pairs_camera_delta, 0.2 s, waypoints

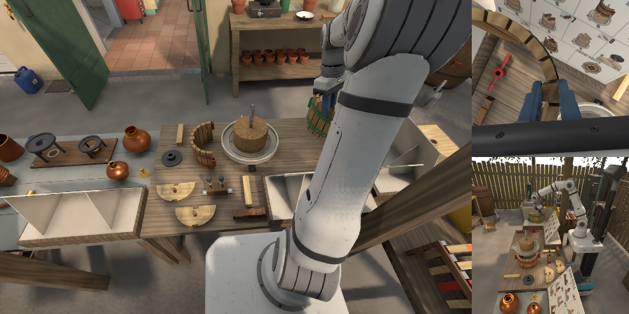R 309 -154 673, 18 77 61, -80 48 -37, 19. Base. Head -5 53. Camera 819, 0 -60 -80

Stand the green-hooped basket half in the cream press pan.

position x=-24 y=+11 z=-13 rotation rx=+0.1 ry=-8.9 rz=-11.8 grip=-19 | base forward=+0 left=+0 turn_left=+0.0 | head pan=-0.1 tilt=+0.0
